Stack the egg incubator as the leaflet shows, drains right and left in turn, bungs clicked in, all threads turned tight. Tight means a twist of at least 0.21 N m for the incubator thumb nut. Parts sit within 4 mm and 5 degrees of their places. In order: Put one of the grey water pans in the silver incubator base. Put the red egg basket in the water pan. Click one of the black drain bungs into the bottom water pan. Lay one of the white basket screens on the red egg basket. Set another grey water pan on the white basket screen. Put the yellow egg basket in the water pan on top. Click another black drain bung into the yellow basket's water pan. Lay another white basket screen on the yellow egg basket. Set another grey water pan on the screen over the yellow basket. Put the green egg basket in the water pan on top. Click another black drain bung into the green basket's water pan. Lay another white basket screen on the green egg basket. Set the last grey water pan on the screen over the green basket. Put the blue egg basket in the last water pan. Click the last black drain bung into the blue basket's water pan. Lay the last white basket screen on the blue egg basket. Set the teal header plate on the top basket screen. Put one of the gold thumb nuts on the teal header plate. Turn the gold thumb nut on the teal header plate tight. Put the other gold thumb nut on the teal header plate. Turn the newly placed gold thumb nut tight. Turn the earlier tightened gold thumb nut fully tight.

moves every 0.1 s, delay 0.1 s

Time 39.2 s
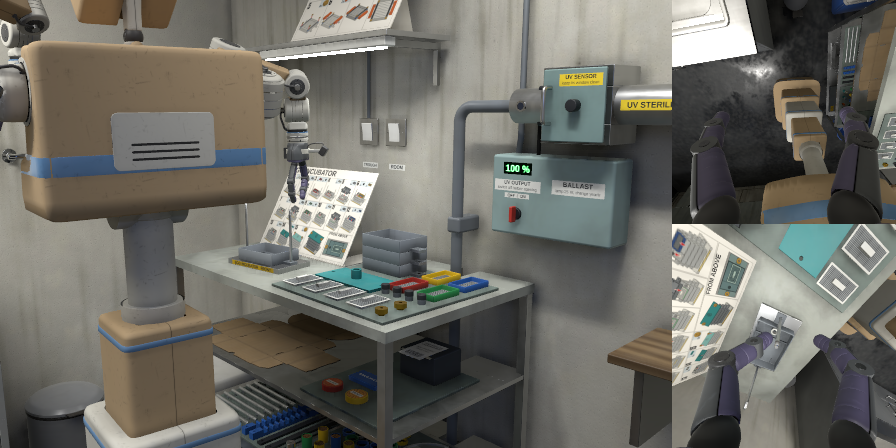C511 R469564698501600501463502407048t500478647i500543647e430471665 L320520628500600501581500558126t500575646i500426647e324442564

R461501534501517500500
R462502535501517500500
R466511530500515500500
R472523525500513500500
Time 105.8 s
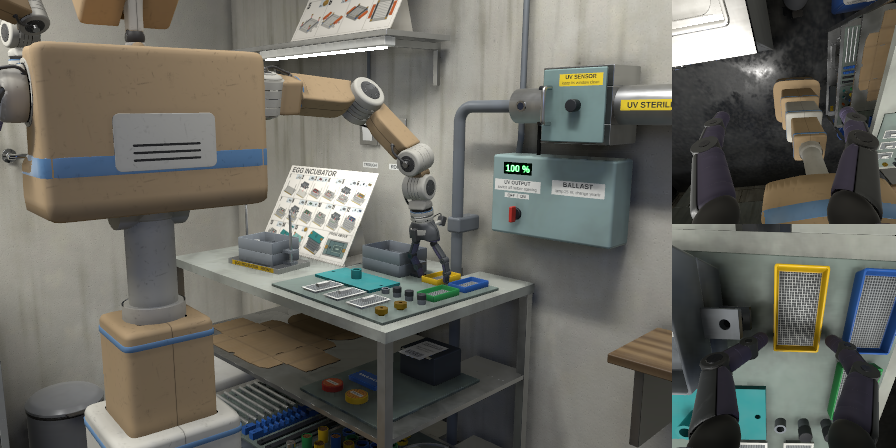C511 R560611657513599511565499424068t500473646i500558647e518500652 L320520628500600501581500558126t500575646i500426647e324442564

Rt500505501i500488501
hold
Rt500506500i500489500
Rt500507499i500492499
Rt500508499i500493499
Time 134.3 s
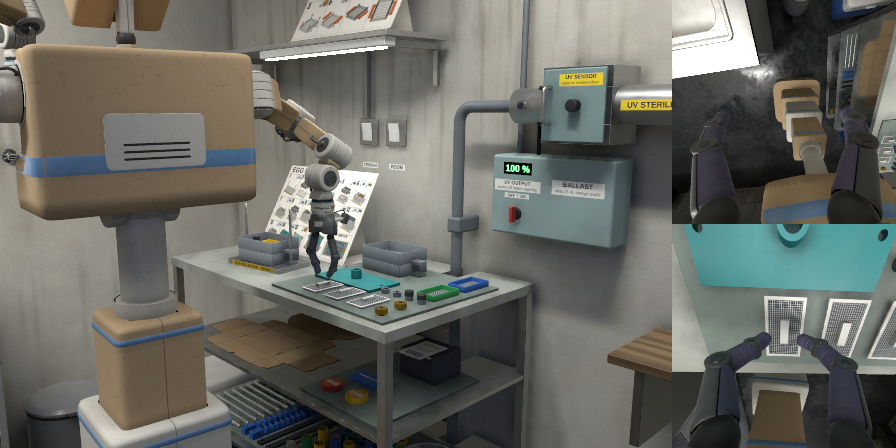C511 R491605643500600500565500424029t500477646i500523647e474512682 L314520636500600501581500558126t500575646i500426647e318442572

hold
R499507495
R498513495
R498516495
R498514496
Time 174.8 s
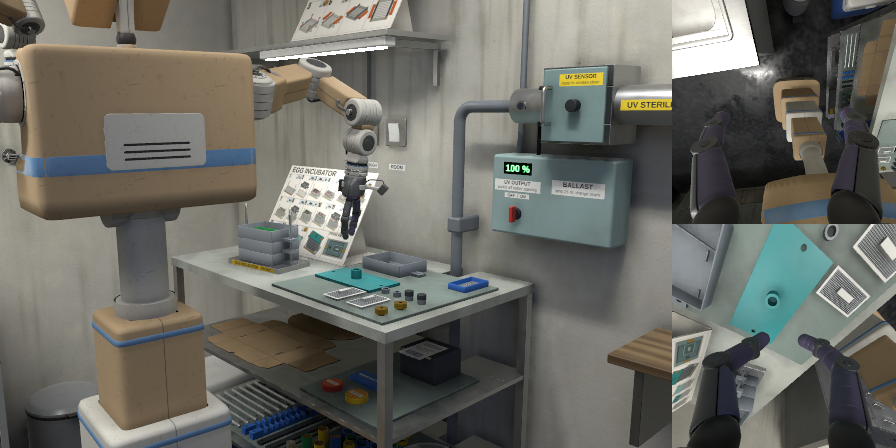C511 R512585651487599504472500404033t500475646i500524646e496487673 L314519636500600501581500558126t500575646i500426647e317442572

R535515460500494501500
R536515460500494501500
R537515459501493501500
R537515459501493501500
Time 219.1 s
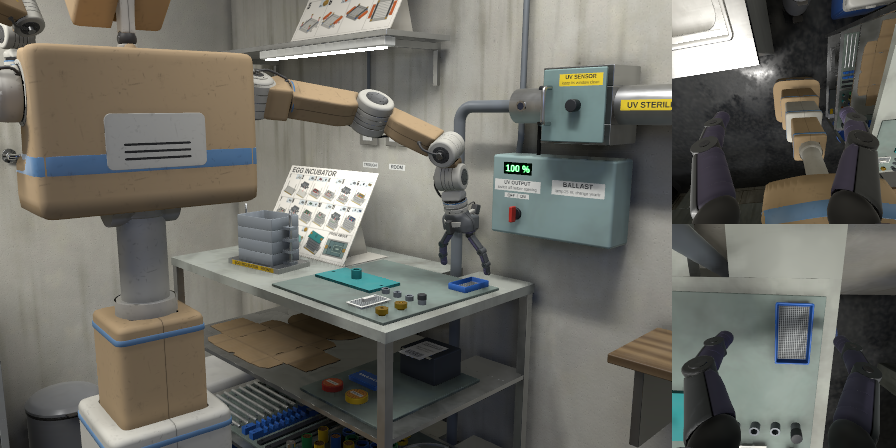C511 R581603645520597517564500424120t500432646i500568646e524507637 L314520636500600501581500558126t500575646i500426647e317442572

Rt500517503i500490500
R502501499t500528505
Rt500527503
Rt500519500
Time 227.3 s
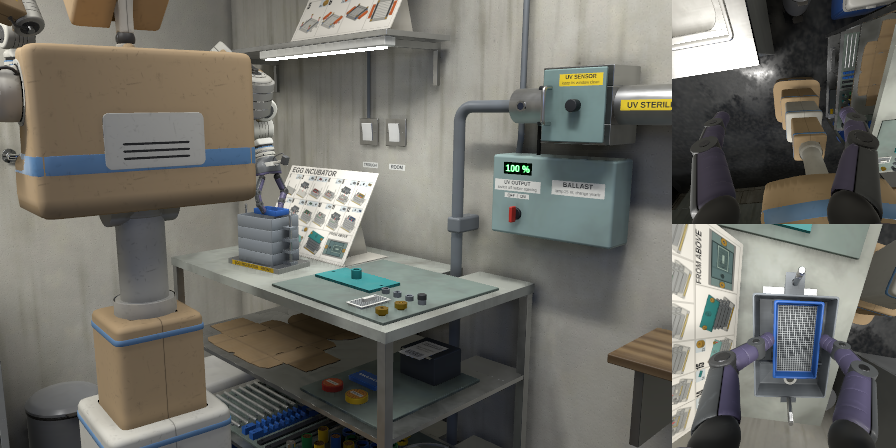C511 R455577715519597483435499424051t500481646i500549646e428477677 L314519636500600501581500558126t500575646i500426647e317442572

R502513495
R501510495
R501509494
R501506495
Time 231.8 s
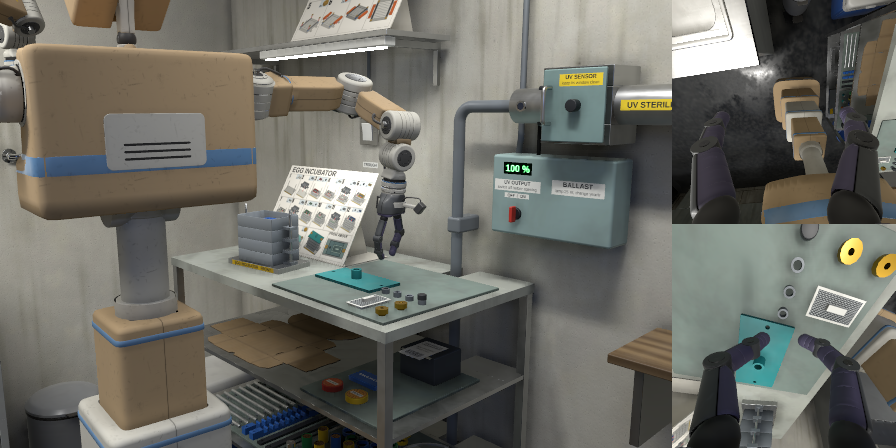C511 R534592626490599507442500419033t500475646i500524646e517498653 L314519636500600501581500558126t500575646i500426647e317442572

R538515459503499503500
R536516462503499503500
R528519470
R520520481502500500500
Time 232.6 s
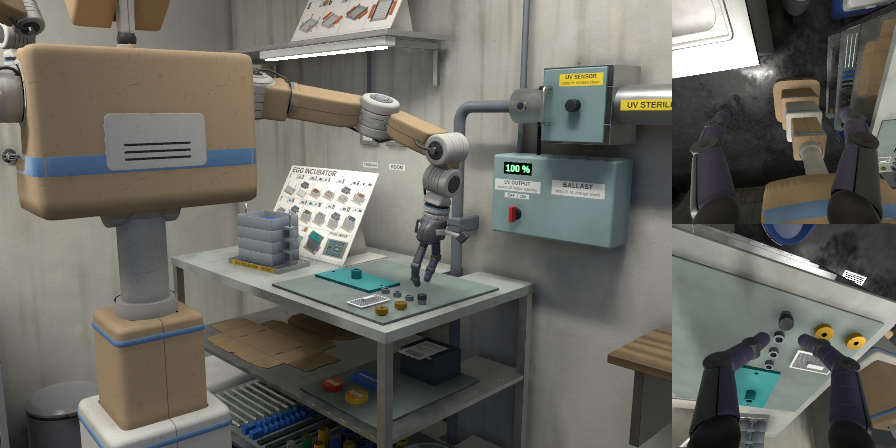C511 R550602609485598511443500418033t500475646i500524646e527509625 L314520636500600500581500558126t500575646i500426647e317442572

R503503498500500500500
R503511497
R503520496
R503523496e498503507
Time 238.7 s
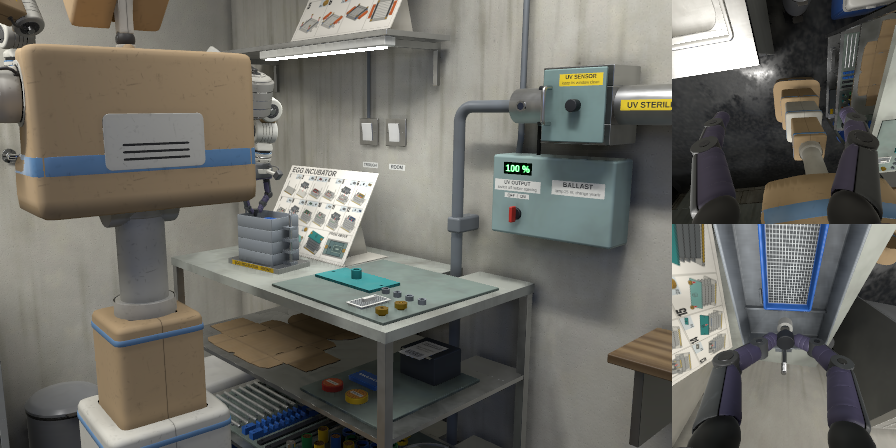C511 R439578725486598513435501424016t500485646i500518646e425477676 L314519636500600501581500558126t500575646i500426647e318442572

R501505496
R501505496
R501505497
R501504497
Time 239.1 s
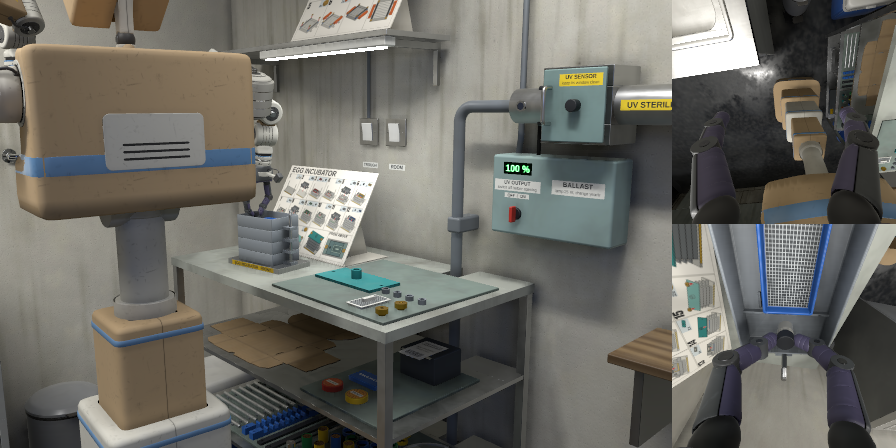C511 R439580724486598513435501424016t500485646i500518646e425479676 L314519635500600501581500558126t500575646i500426647e318442572

hold
hold
Rt500517492i500473488
Rt500526485i500461477
R500503496t500529484i500458474
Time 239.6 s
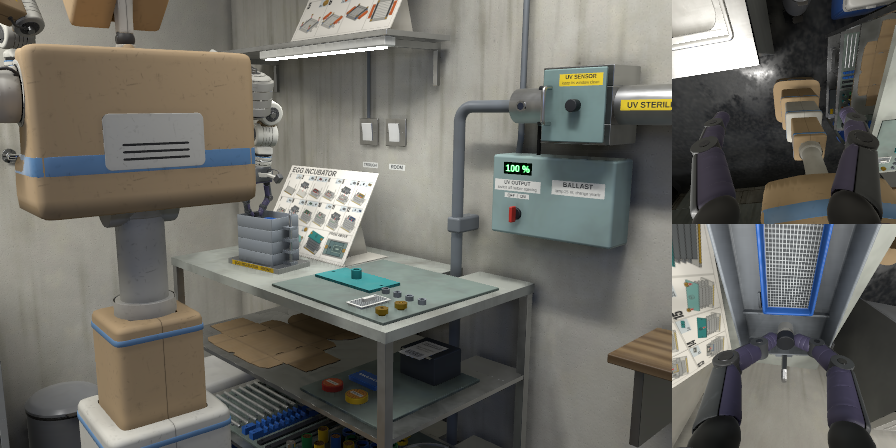C511 R439580724486598513435501424015t500486645i500518646e425479676 L314519635500600501581500558126t500575646i500426647e318442572

R500504496i500458473
R500505496t500528484
R500505496
R501506496
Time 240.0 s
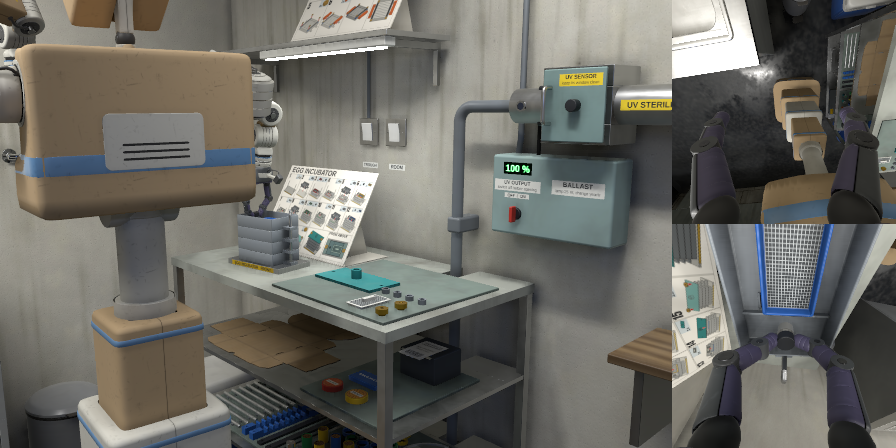C511 R439581724486598513435501424014t500486645i500517645e425479676 L314519635500600501581500558126t500575646i500426647e318442572

R501507496
hold
hold
R500507496t500531482i500454470
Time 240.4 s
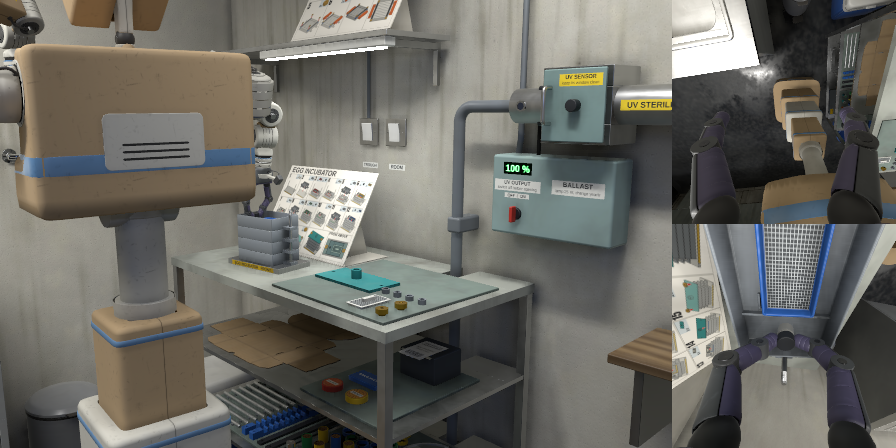C511 R439581724486598514435501424014t500486645i500517645e425480677 L314519635500600501581500558126t500575646i500426647e318442572

R500508496t500533479i500452466
R501509495i500451465
R501509495
R501508495
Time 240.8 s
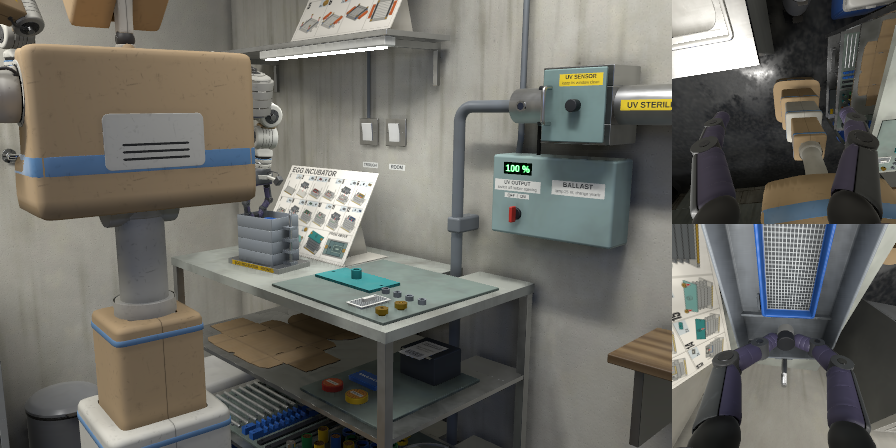C511 R439582724486598514435501424014t500487645i500517645e425480677 L314520635500600501581500558126t500575646i500426647e318442572

R500509495499500500500
R501510495t500534478
R501511494
R501512494
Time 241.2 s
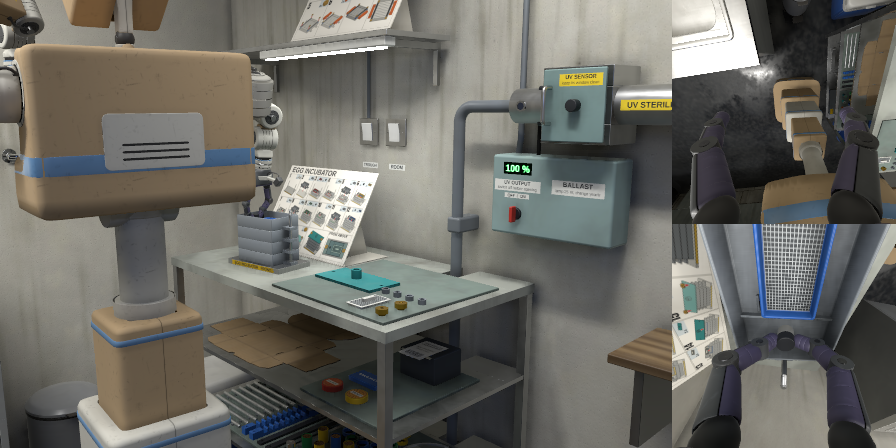C511 R439583724486598514435501424014t500486644i500517645e425481677 L314519635500600501581500558126t500575646i500426647e318442572

R501513494
Ri500452467
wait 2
R501509495
R501505495
R501503496
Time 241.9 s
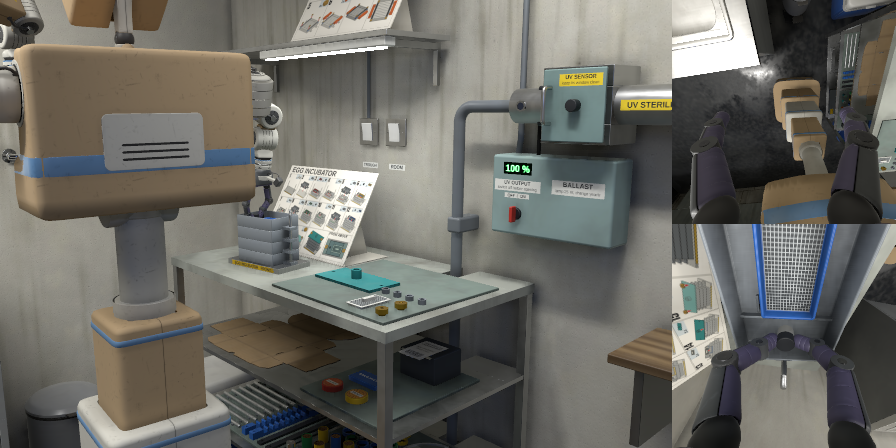C511 R439583724486598514435501424014t500486644i500517644e425481677 L314520635500600501581500558126t500575646i500426647e318442572

R501501496
R501501496
R500501496
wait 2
R501500496t500518491i500472487
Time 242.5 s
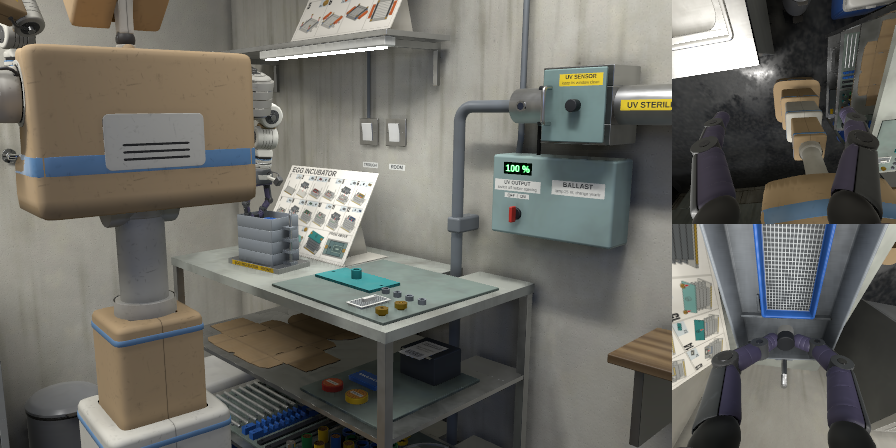C511 R439582724486598513435500424015t500486644i500517645e425480677 L314519636500600501581500558126t500575646i500426647e318442572

Rt500501500i500499500
Rt500498500i500502500
Rt500497500i500504500
Ri500502500
R500498496
R500488496t500498500
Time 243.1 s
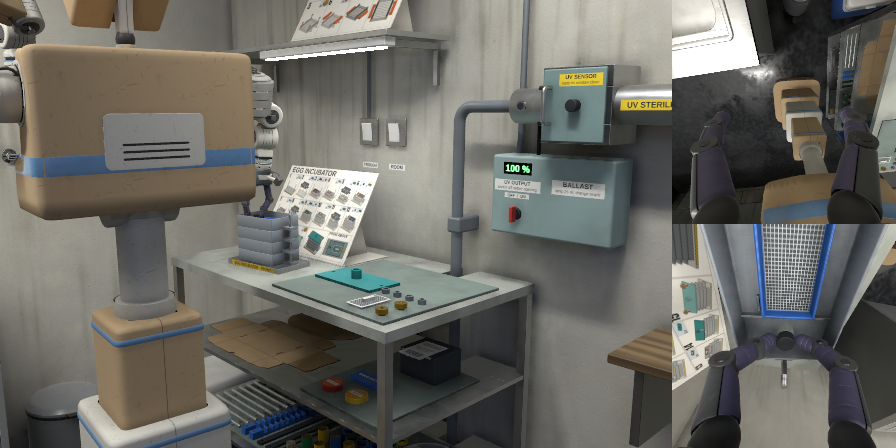C511 R439582724486598513435500424022t500482645i500521645e425480677 L314519636500600501581500558126t500575646i500426647e318442572

R501476496t500496501
R506465492500498500500i500501501
R514461485499495500500t500496501i500502501
R527472475499490499500
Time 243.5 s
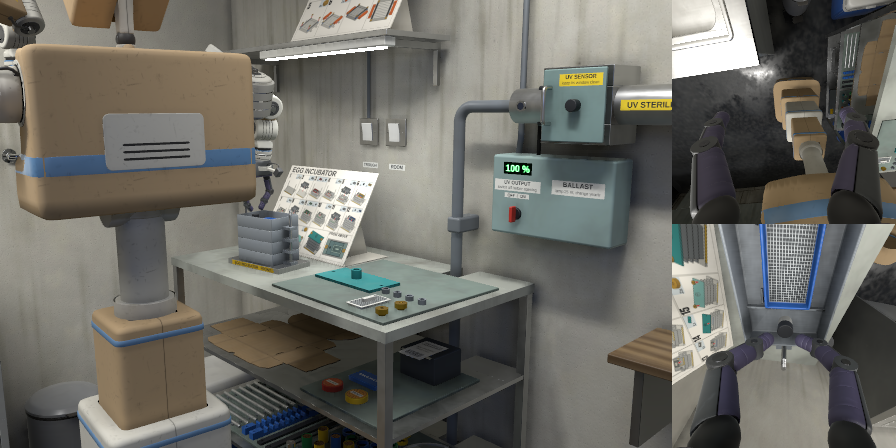C511 R441571723486598513436501423026t500479646i500521646e425471674 L314519636500600501581500558126t500575646i500426647e318442572

R538489466499487498500
R543499461498485498500e515503508
R544501460498484498500
R542503461498484498500
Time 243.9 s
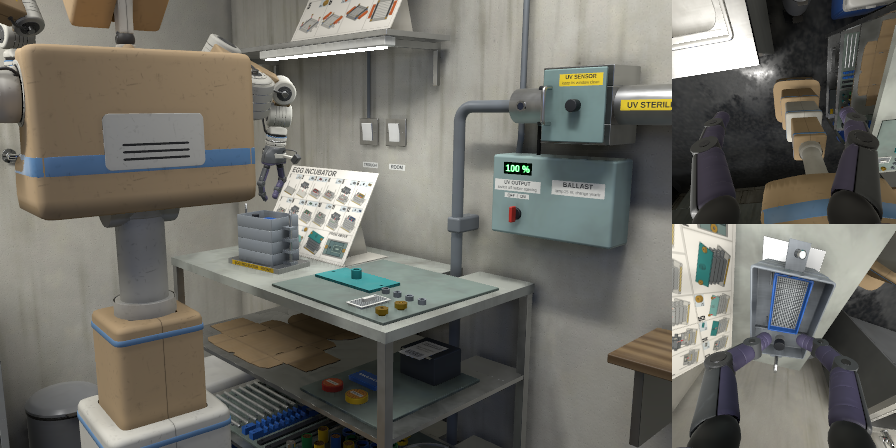C511 R456566710486599509451501413029t500477646i500522646e431469675 L314519636500600501581500558126t500575646i500426647e318442572

R542505459498484498500
R542508459499484498500e523505509
R541511458499484498500e525504508
R539514459499484498500
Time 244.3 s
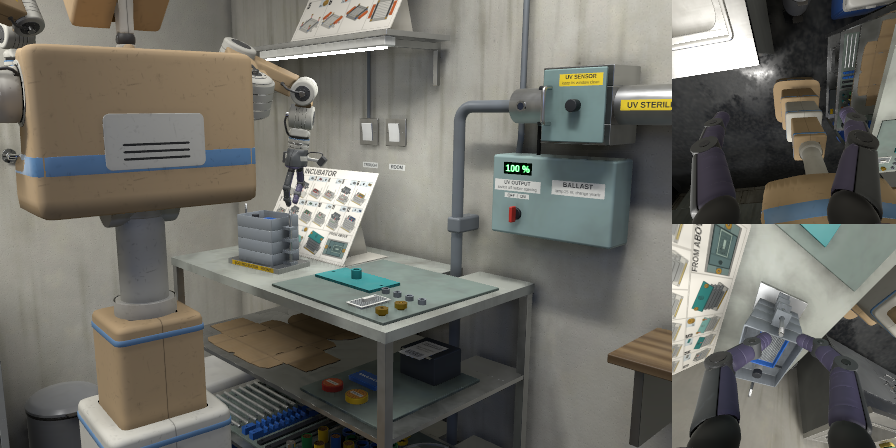C511 R473569694487599505472501404029t500477646i500522646e443470679 L314520636500600501581500558126t500575646i500426647e318442572

R538516459499484497500
R536517460499484497500
R537517459500484497500
R536517458500484498500
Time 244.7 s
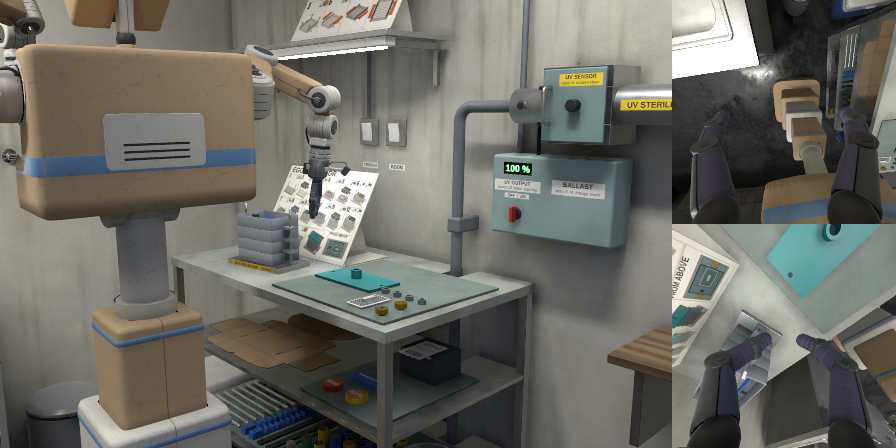C511 R488576678490599501494500400029t500477646i500522646e458478683 L314519636500600501581500558126t500575646i500426647e317442572

R535517457500484498500
R532518455500484498500
R528518453500484497500
R524517451500484497500
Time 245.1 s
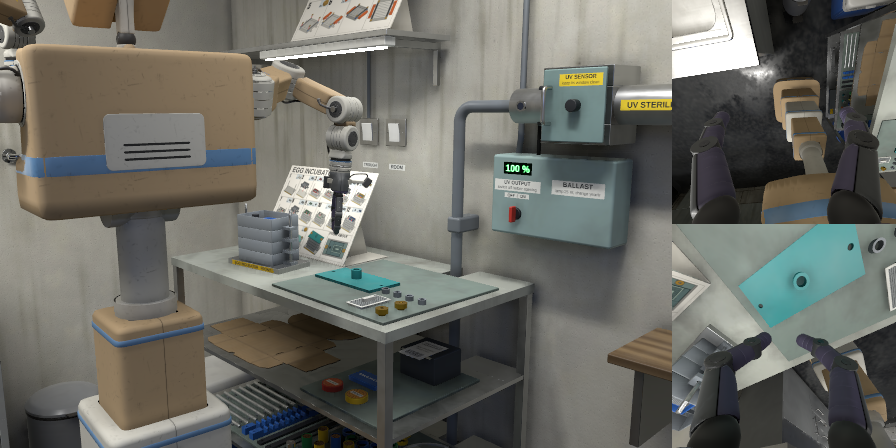C511 R502584661492600499517501401029t500477646i500522646e476488682 L314519636500600501581500558126t500575646i500426647e317442572

R520517449501484498500
R517517447501484498500
R515517448501485498500
R514517448500485498500
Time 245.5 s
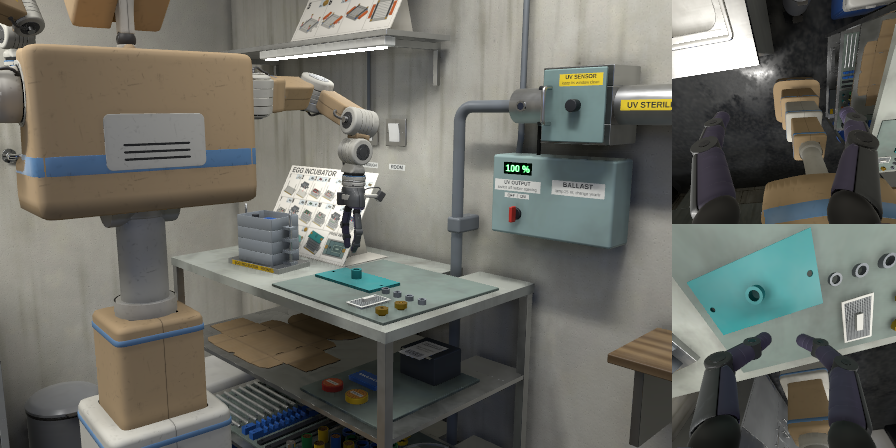C511 R511591640496600499538501408029t500477646i500522646e496496674 L314519635500600501581500558126t500575646i500426647e317442572

R514518447500485498500
R514518448501485498500
R513519451501485498500
R510520462500489499500
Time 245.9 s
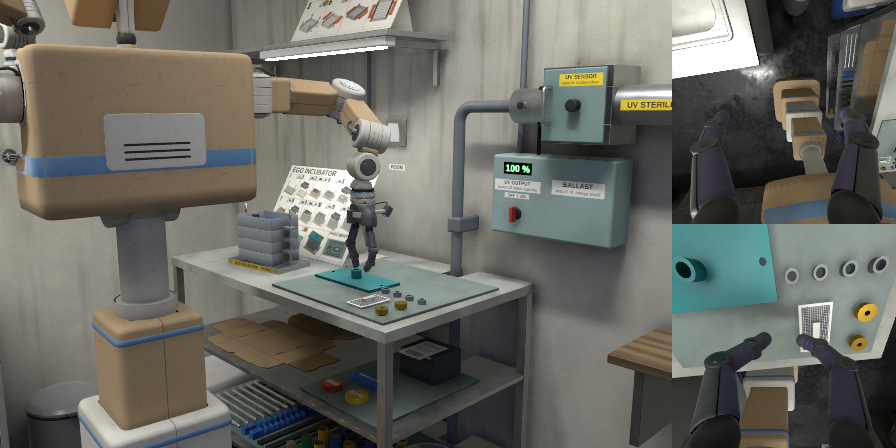C511 R516598619499600500557501418029t500477646i500522646e515500656 L314519635500600501581500558126t500575646i500426647e317442572

R506520474500493499500
R503514487
R501506495500499500500
hold
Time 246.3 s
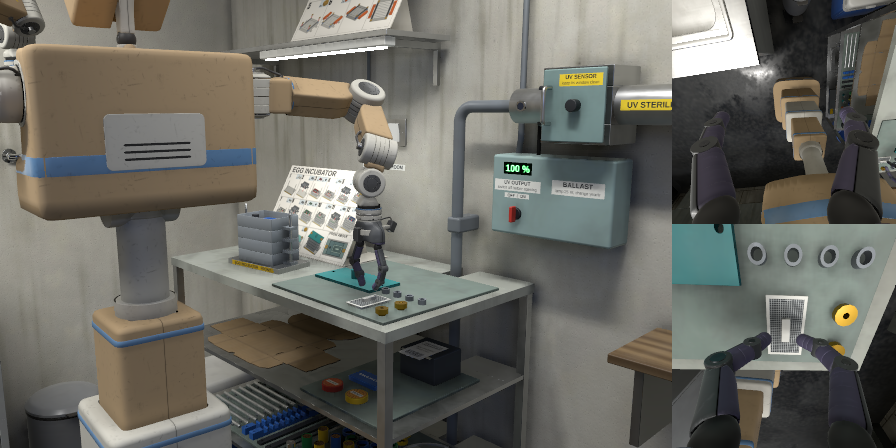C511 R519605611500600500564500423029t500477646i500522646e520501647 L314519635500600501581500558126t500575646i500426647e318442572

hold
R500507498
R499514497500499499500
R499517497
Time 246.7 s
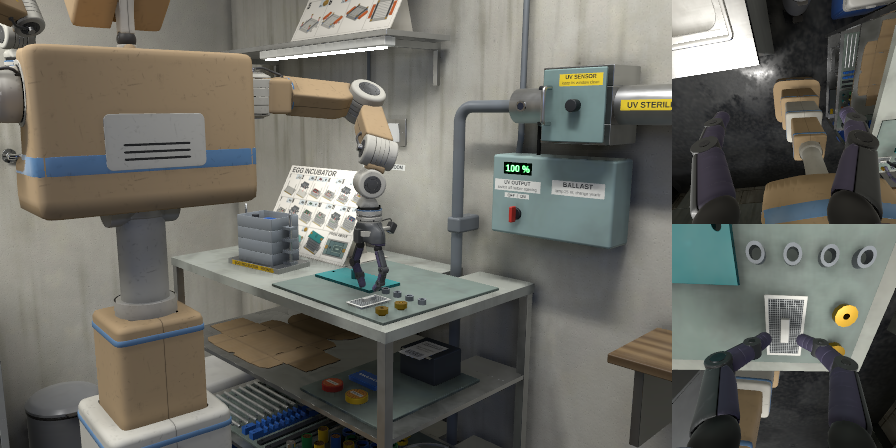C511 R519607610500600500565500424029t500477646i500522646e521502646 L314520636500600501581500558126t500575646i500426647e318442572

R500515498
R501509499
hold
hold
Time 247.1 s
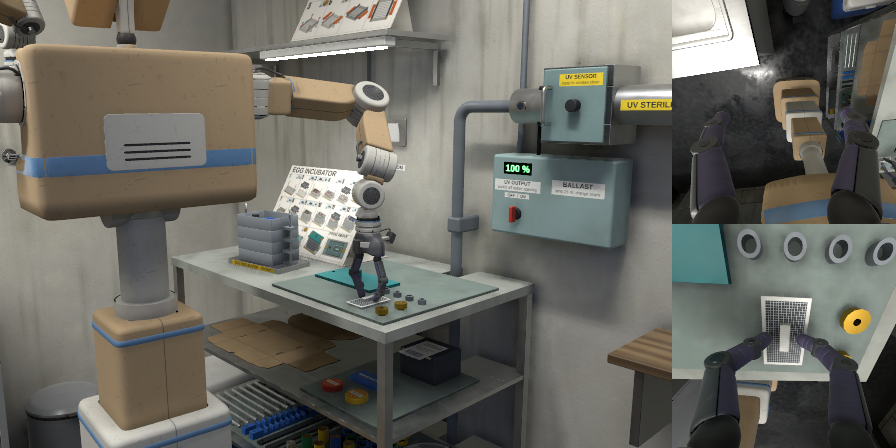C511 R519611610501600500565500424029t500477646i500522646e522503644 L314519636500600501581500558126t500575646i500426647e318442572

Rt500499500
hold
R500502498i500501500
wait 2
R500502497t500504501i500496501
hold
Rt500504500i500496500
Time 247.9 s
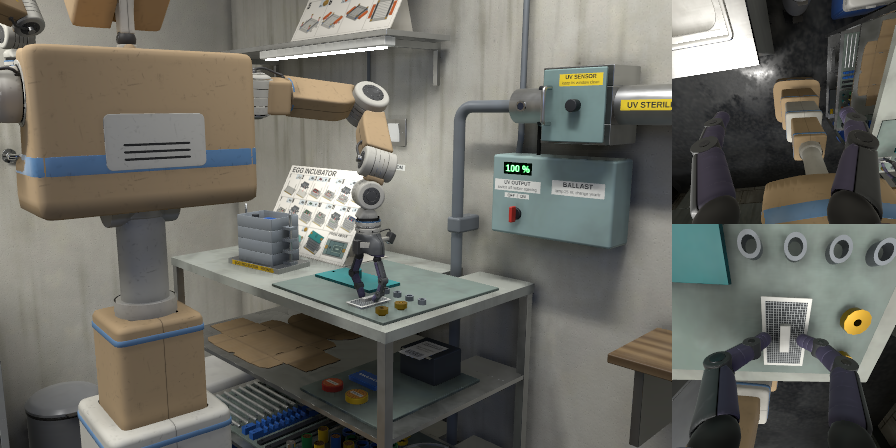C511 R519611610501600500565500424027t500478646i500522647e522503644 L314520636500600501581500558126t500575646i500426647e318442572

Rt500506500i500494500
Rt500506500i500494500
R500502499
Rt500506500i500495500
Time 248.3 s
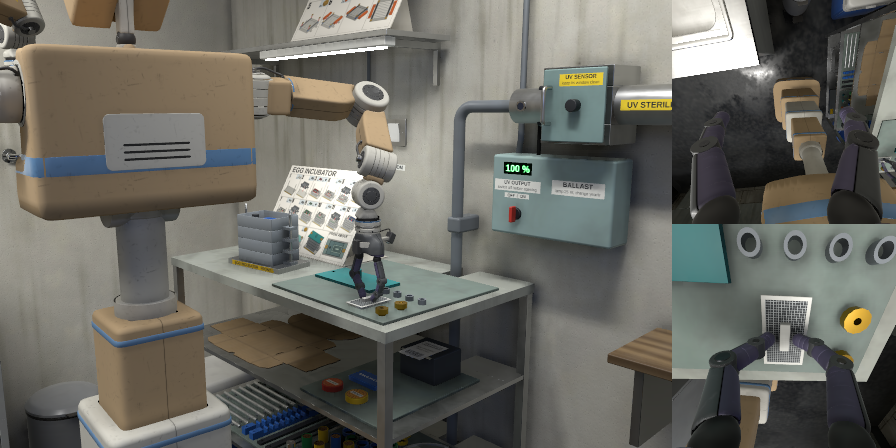C511 R518611610500600500565500424016t500483646i500516647e522503644 L314520636500600501581500558126t500575646i500426647e318442572

Rt500506500i500494500
Rt500506500i500499500
hold
Rt500504498i500493497
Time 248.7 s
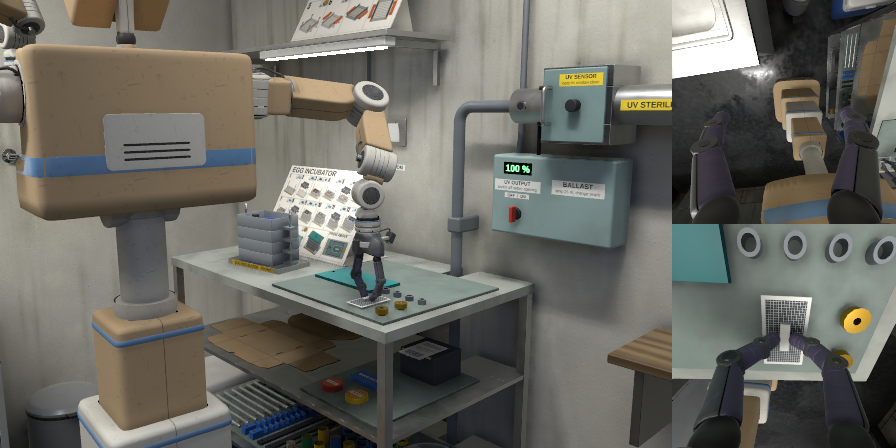C511 R518611610500600500565500424009t500488647i500514647e522503644 L314519635500600501581500558126t500575646i500426647e318442572

Rt500507496i500485494
R501501498t500510495i500481492
R500491500500501500500
R498480504500502500500t500511495
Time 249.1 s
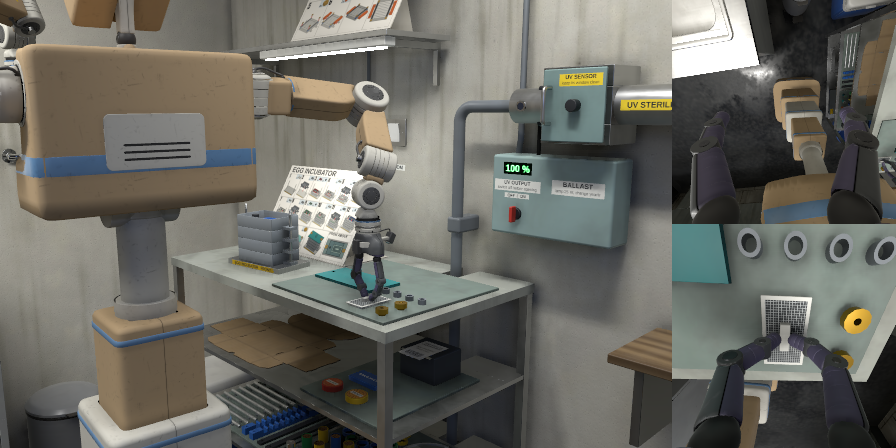C511 R518610610500600500565500424007t500489646i500512646e521503645 L314519635500600501581500558126t500575646i500426647e318442572

R493472516500507500500i500484493
R489469529500511500500
R486471538500514500500
R484472543500516500500
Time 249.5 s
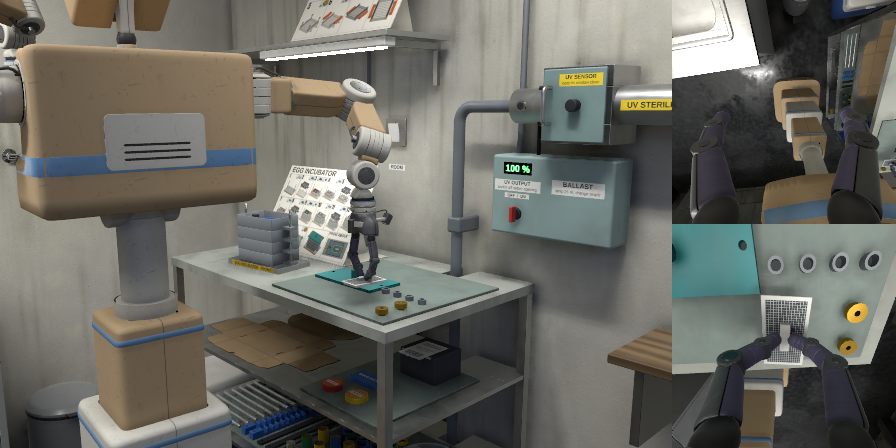C511 R514598621501600499554499416007t500489646i500512646e510499662 L314520636500600501581500558126t500575646i500426647e318442572

R483474544501517501500e434483554 Le506510517
R482473546501517501500
R483473546501517500500
R483473544501517500500
